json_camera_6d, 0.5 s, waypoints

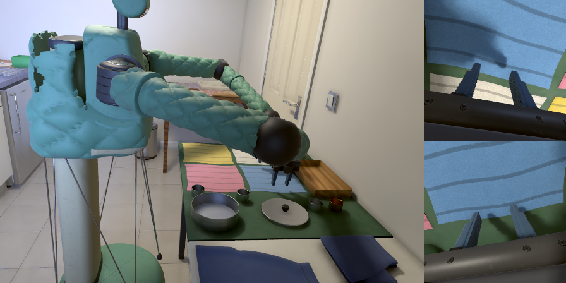R 290 174 1298, -12 87 49, 99 4 17, 50. L 264 93 1499, -7 97 23, -99 -4 -16, 50. Base. Camera 646, 9 -93 -36
{"right": {"position": [0.290, 0.174, 1.298], "rotation": [-0.125, -0.499, 0.858, 0.985, 0.039, 0.166], "gripper": 0.050}, "left": {"position": [0.264, 0.093, 1.499], "rotation": [0.150, 0.239, -0.959, -0.986, -0.037, -0.163], "gripper": 0.050}, "base": [0.000, 0.000, 0.000]}

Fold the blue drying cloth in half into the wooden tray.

{"right": {"position": [0.288, 0.198, 1.306], "rotation": [-0.124, -0.499, 0.858, 0.986, 0.038, 0.164], "gripper": 0.050}, "left": {"position": [0.261, 0.118, 1.508], "rotation": [0.149, 0.239, -0.959, -0.986, -0.036, -0.162], "gripper": 0.050}, "base": [0.000, 0.000, 0.000]}
